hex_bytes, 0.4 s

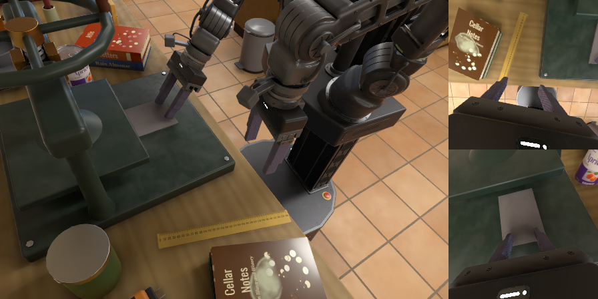R -106 576 603, -47 83 -29, -53 0 85, 54. L 121 461 374, -5 100 -2, -36 0 93, 78. Camera 637, 8 78 63, 99 -10 0

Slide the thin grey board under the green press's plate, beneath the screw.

AF26C19EB8018FB80882C61753EB5B7F08978FA86B
